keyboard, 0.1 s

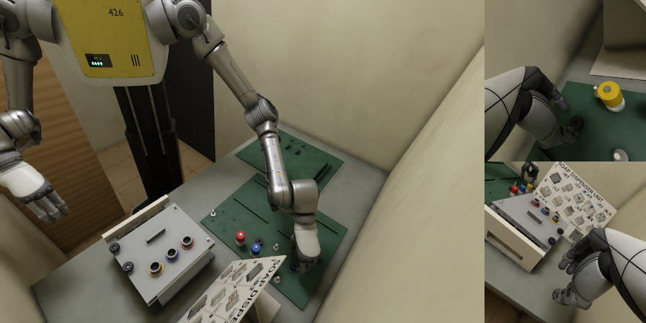R -476 538 365, 7 100 -5, 81 -9 -58, 33, tips 15 26 135, 25 75 135, 6 76 135, -11 76 131. L 213 699 310, 0 100 0, -19 0 98, 20, tips 14 -26 134, 16 -76 136, 7 -47 80, -11 -43 71. Base. Camera 752, 4 67 74, 100 -6 0

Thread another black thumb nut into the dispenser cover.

L> d1 f4 w1 x1
